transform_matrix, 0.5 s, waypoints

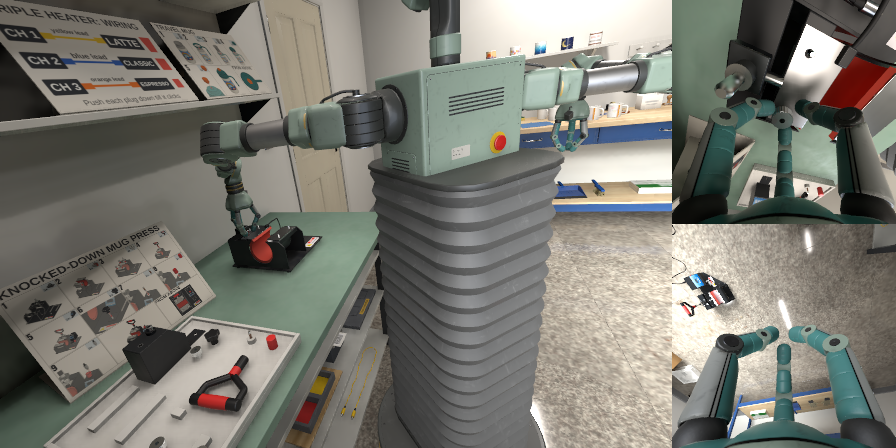R 104 -588 1095, 0 0 -100, 100 -6 0, 14, tips 0 -15 147, 13 8 146, -13 7 146. L 543 472 965, 0 0 -100, 13 -99 0, 29, tips 0 23 146, 19 -10 145, -20 -10 146. Base. Camera -588 534 1372, 87 -32 -38, -39 -91 -15
right matrix: 0.059 0.998 -0.001 0.104 0.998 -0.059 0.001 -0.588 0.001 -0.001 -1.000 1.095; gripper: 0.014; thumb: 0.000 -0.015 0.147; index: 0.013 0.008 0.146; middle: -0.013 0.007 0.146
left matrix: 0.992 0.125 0.003 0.543 0.125 -0.992 0.003 0.472 0.004 -0.002 -1.000 0.965; gripper: 0.029; thumb: 0.000 0.023 0.146; index: 0.019 -0.010 0.145; middle: -0.020 -0.010 0.146
base: 0.000 0.000 0.000

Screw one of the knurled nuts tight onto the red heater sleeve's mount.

right matrix: 0.058 0.998 -0.001 0.105 0.998 -0.058 0.000 -0.587 0.000 -0.001 -1.000 1.096; index: 0.013 0.008 0.147; middle: -0.013 0.008 0.147
left matrix: 0.161 0.987 -0.001 0.543 0.987 -0.161 -0.002 0.474 -0.002 -0.001 -1.000 0.964; gripper: 0.033; thumb: 0.000 0.025 0.146; index: 0.021 -0.012 0.146; middle: -0.021 -0.012 0.146
